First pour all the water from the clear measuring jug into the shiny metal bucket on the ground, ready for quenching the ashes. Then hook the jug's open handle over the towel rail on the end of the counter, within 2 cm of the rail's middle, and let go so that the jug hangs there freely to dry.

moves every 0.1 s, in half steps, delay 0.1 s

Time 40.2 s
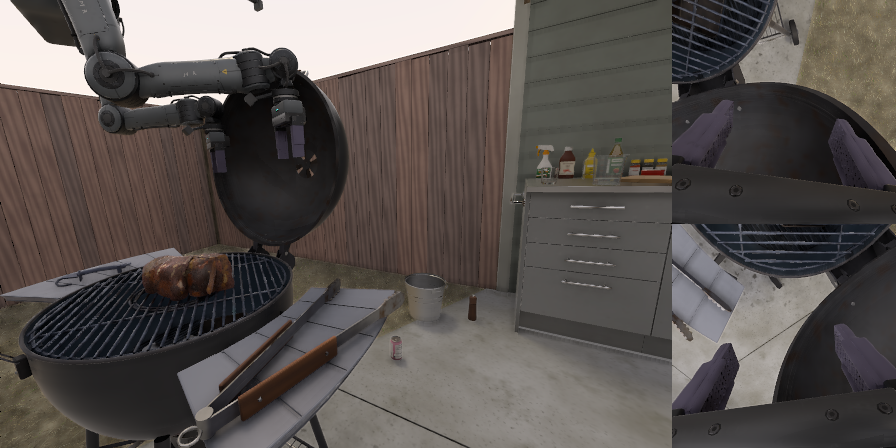C512 R470493441500600500447500585094e383447418 L394500508500600500447500585094e304449519

hold
E506502
E523508
E548516
E576525
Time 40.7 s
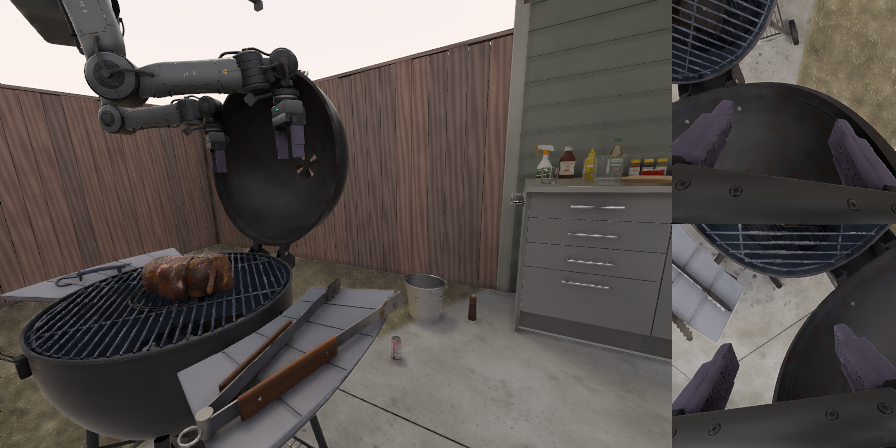C512 R470493441500600500447500585094e383447418 L394500508500600500447500585094e304449519

E602534
E626541
E645548
E659552
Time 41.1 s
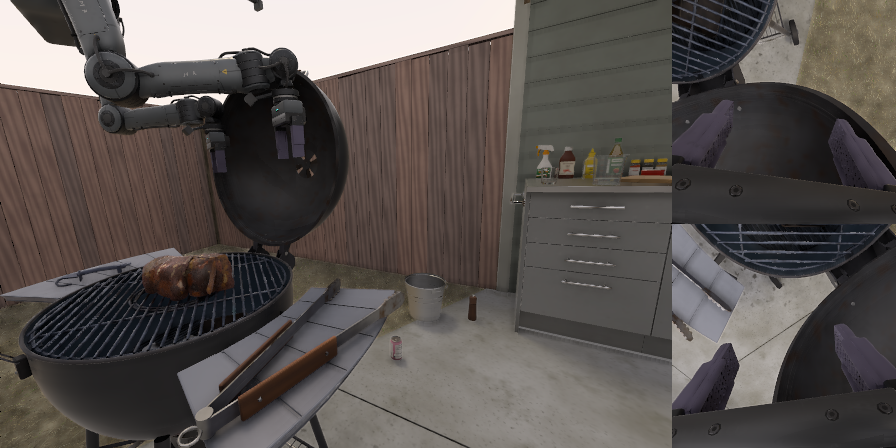C512 R470493441500600500447500585094e383447418 L394500508500600500447500585094e304449519

E667555
E668556
E664554
E654551
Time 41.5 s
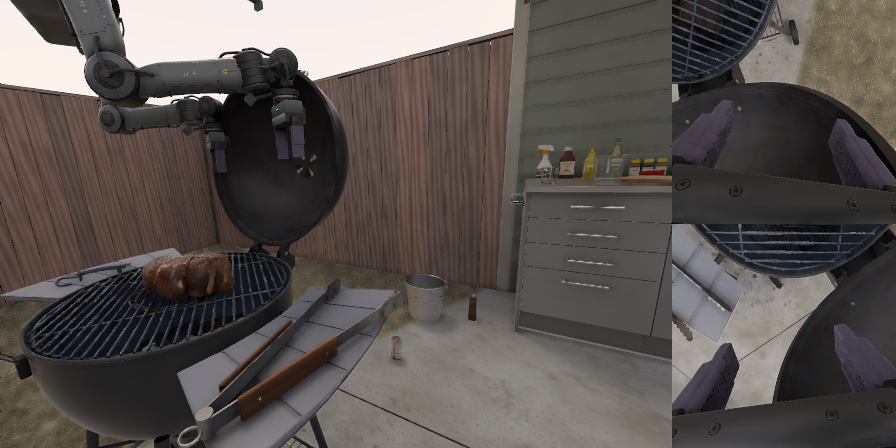C512 R470493441500600500447500585094e383447418 L394500508500600500447500585094e304449519

E638545
E617539
E592530
E564521
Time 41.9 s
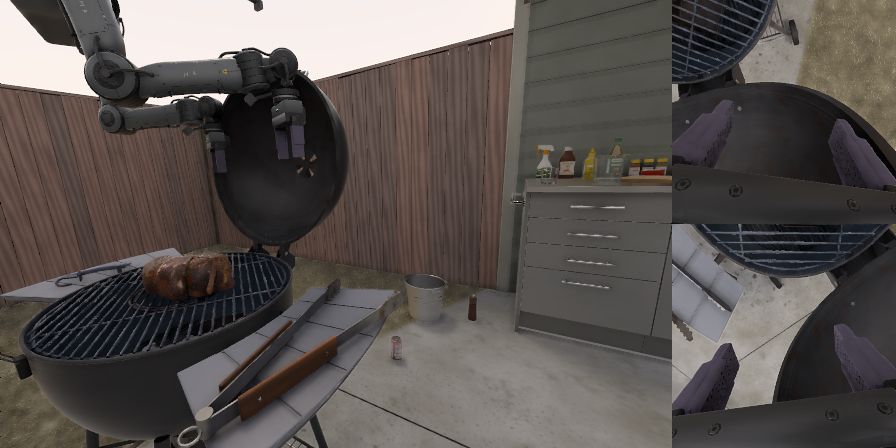C512 R470493441500600500447500585094e383447418 L394500508500600500447500585094e304449519

hold
hold
hold
hold
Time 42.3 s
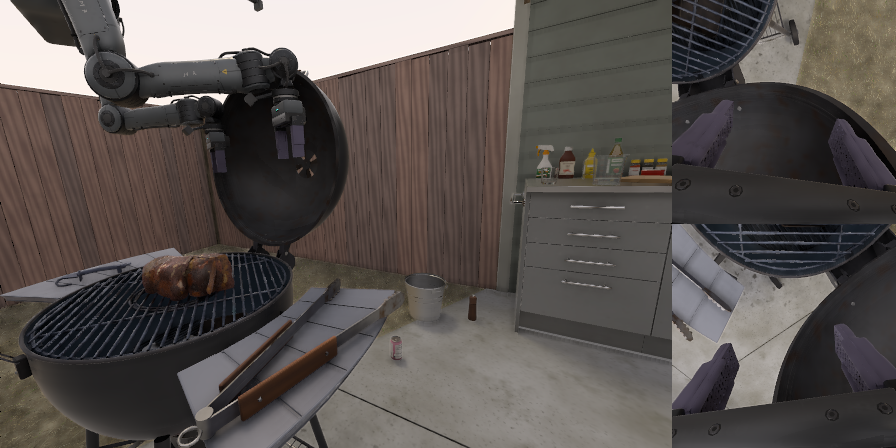C512 R470493441500600500447500585094e383447418 L394500508500600500447500585094e304449519

hold
hold
hold
hold
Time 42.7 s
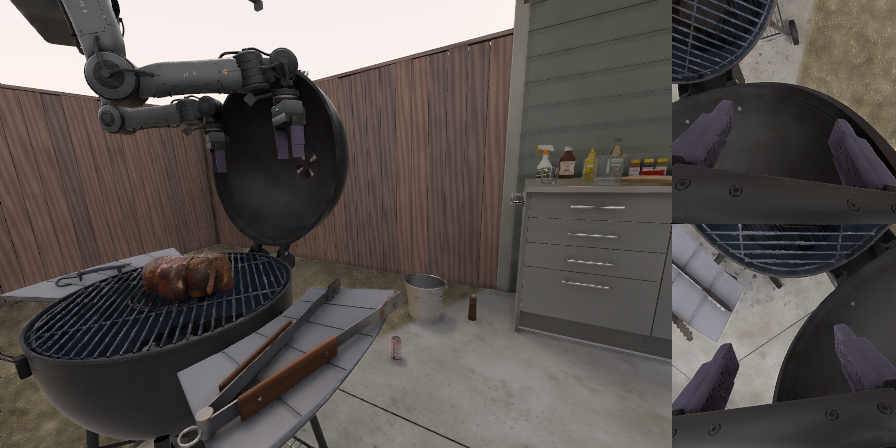C512 R470493441500600500447500585094e383447417 L394500508500600500447500585094e304449519

B498501496
B495504490
B492506484
B490508478
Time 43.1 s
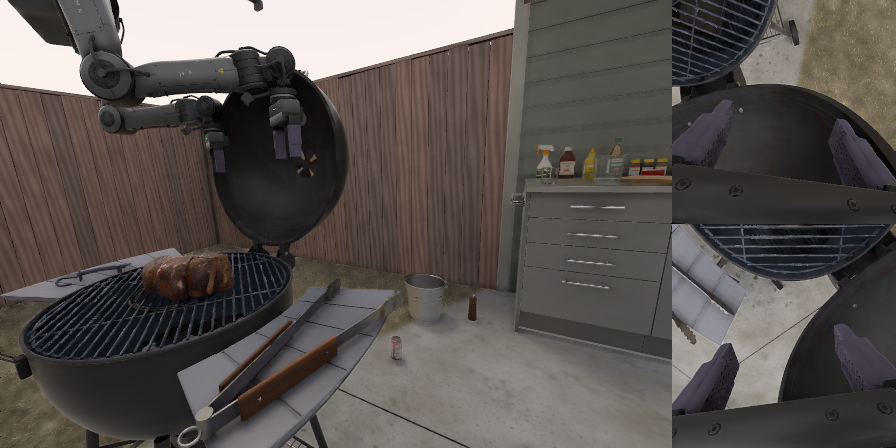C512 R467493437500600500450500587094e379447416 L392500507500600500450500587094e303449520

B487510472
B484512466
B481515461
B479517456
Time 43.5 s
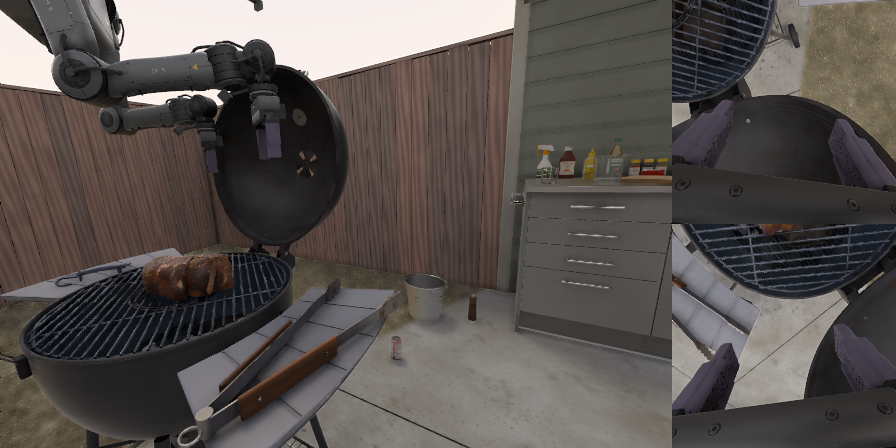C512 R455493424500600500459500591094e366447412 L388500501500600500459500591094e300449524

B477518451
B475520446
B473522441
B471524437
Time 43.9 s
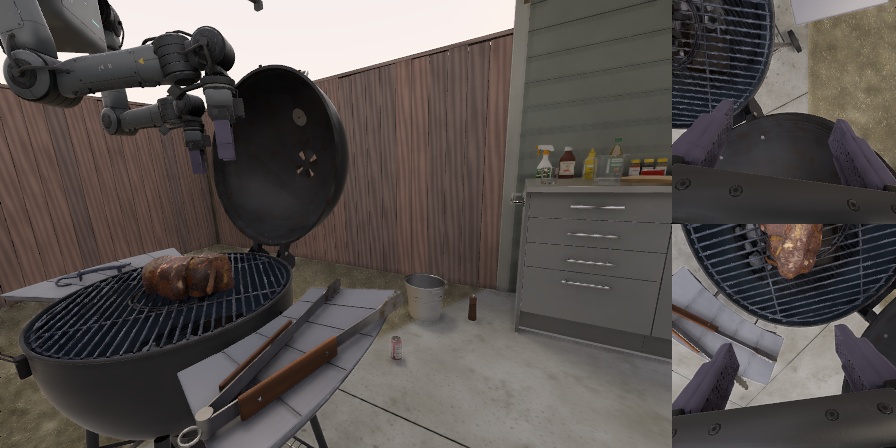C512 R433493406500600500475500597094e343447409 L380500493500600500475500597094e297449530

B469526434
B468527430
B467528427
B466529424
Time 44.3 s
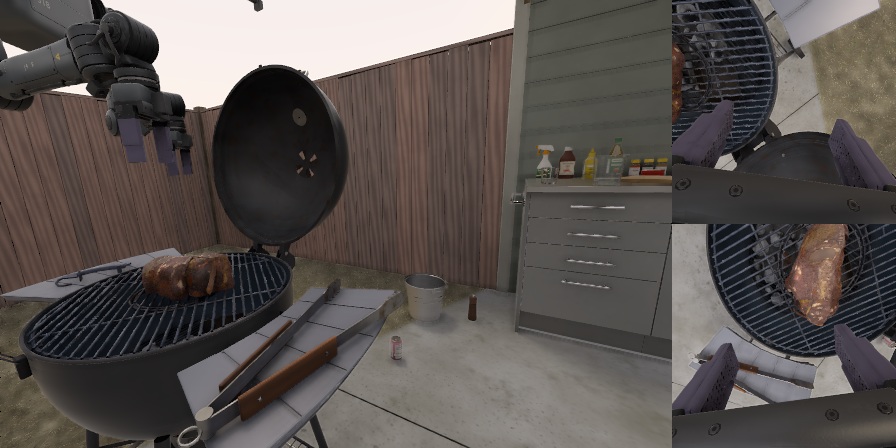C512 R401493388500600500496500600094e313447411 L367500484500600500496500600094e295449538

B464530422
B463531420
B463532419
B463532418
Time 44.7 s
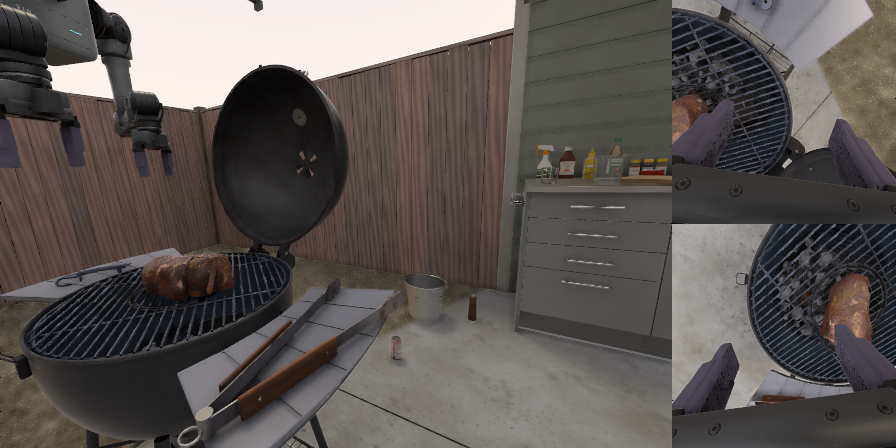C512 R359493377500600500521500598094e280447421 L350500478500600500521500598094e294449549

B463532417
B463532417
B463532418
B463532419
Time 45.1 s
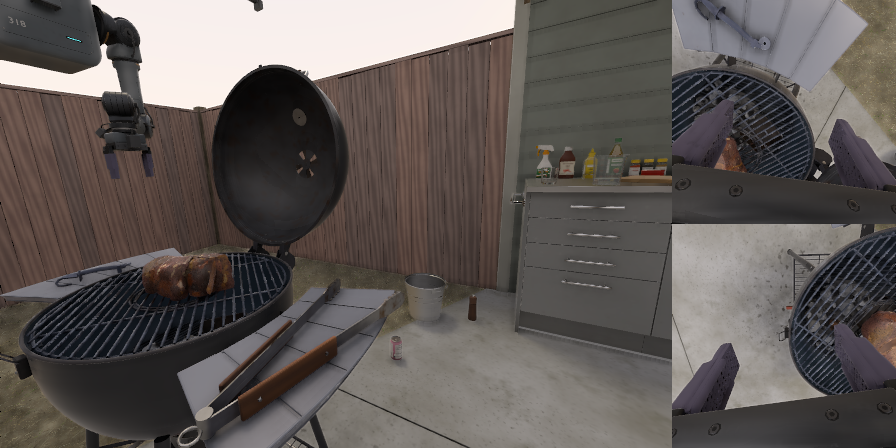C512 R315493376500600500545500589094e250447439 L333500477500600500545500589094e296449559

B463531420
B464530421
B465530423
B466529426
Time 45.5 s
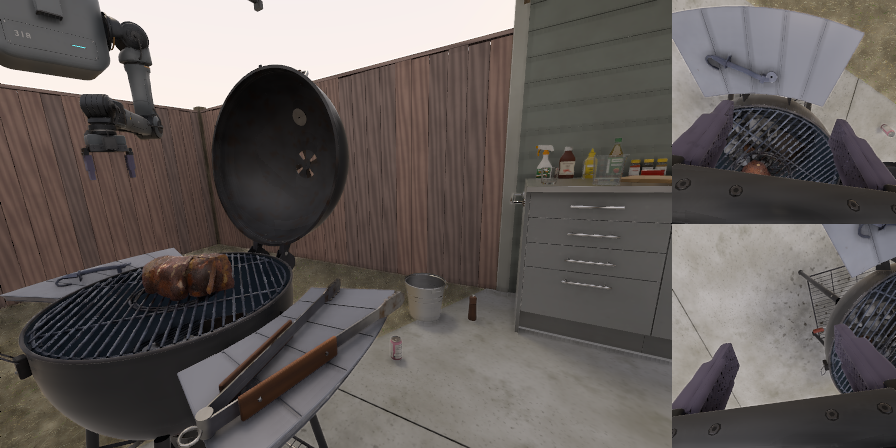C512 R274493387500600500566500575094e226447463 L316500479500600500566500575094e300449569

B468527429
B469526433
B470524436
B472522440
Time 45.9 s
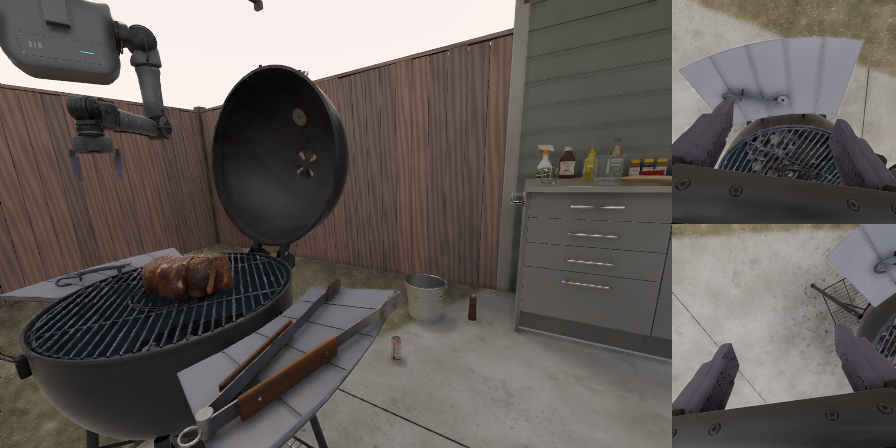C512 R241493404500600500580500560094e211447488 L302500485500600500580500560094e306449576

B475521444
B477519449
B479517454
B481515460
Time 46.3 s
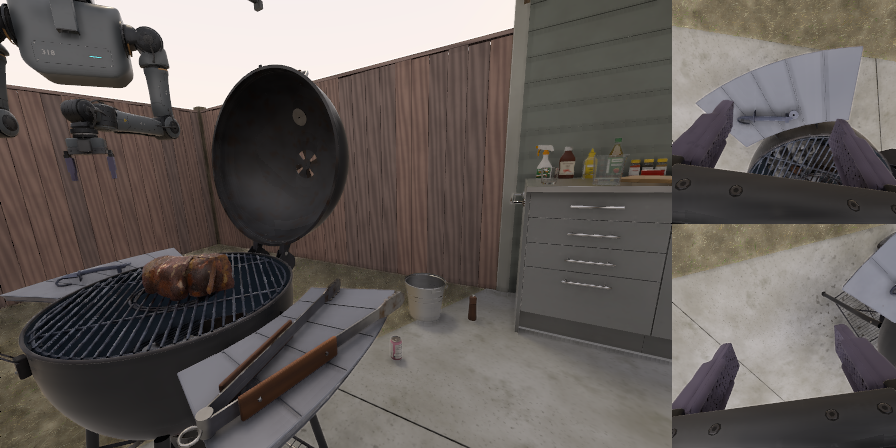C512 R220493420500600500589500546094e203447509 L293500491500600500589500546094e311449580

B483513465
B486511470
B489509476
B491506482
